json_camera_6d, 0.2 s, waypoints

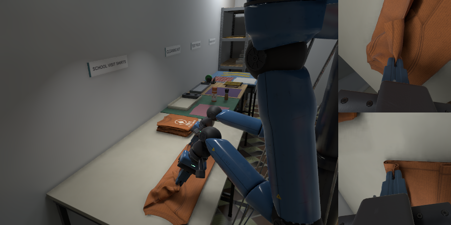R 127 168 1113, -42 74 53, 80 58 -18, 3. L 41 264 787, -44 80 40, 88 47 5, 4. Base. Camera 619, -3 -93 -37
{"right": {"position": [0.127, 0.168, 1.113], "rotation": [0.440, -0.347, 0.829, 0.795, 0.579, -0.179], "gripper": 0.003}, "left": {"position": [0.041, 0.264, 0.787], "rotation": [0.148, -0.377, 0.914, 0.883, 0.466, 0.049], "gripper": 0.004}, "base": [0.000, 0.000, 0.000]}

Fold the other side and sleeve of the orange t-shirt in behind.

{"right": {"position": [0.133, 0.181, 1.115], "rotation": [0.439, -0.349, 0.828, 0.747, 0.654, -0.120], "gripper": 0.005}, "left": {"position": [0.058, 0.302, 0.796], "rotation": [0.020, -0.374, 0.927, 0.845, 0.501, 0.184], "gripper": 0.000}, "base": [0.000, 0.000, 0.000]}
